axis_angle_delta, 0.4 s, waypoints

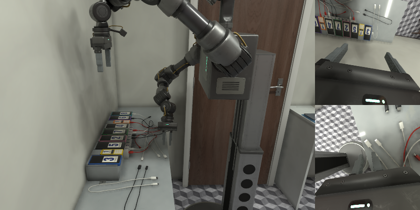R 309 -28 862, 2 48 -88, 100 -4 0, 25. L 571 182 1340, 0 0 -100, 0 100 0, 110. Base. Camera 299 1087 1502, 5 -94 -34, -100 -6 0

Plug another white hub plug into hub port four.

right position: -0.4 0.0 -0.9; rotation: 0.35 0.04 0.94 4.3
left position: 0.0 0.1 0.0
base: 0.0 0.0 0.0
